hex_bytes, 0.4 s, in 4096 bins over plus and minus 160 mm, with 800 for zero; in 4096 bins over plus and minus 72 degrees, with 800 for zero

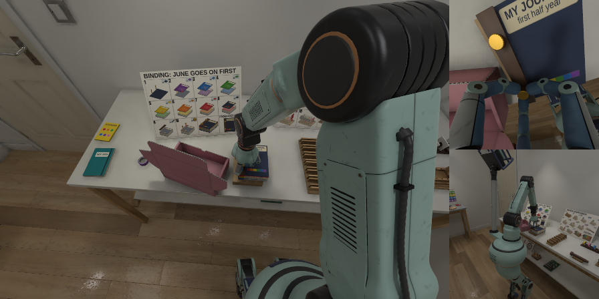R 71 650 355, 0 100 -1, 55 0 -84, 12, tips 0 -15 132, 11 6 132, -13 6 132. Base. Head 0 56. Camera 726, 0 83 56, 100 0 0

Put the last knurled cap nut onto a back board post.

8048027F57FF7FE445DD68007AE81686682182079884E830800800800800800
